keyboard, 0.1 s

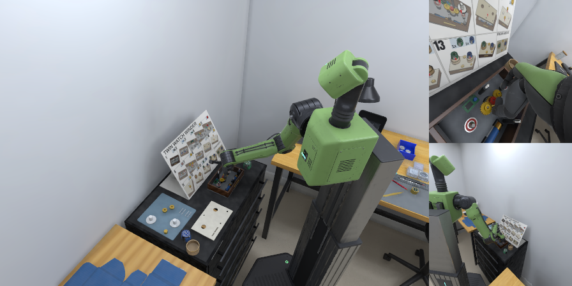R 84 1230 1157, -1 100 -9, 19 9 98, 14, tips 18 27 106, 17 66 107, 6 45 63, -10 43 56. Base. Camera 2147, 1 66 76, 100 -2 0

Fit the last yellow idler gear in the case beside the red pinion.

> r10 w1 i1 q1
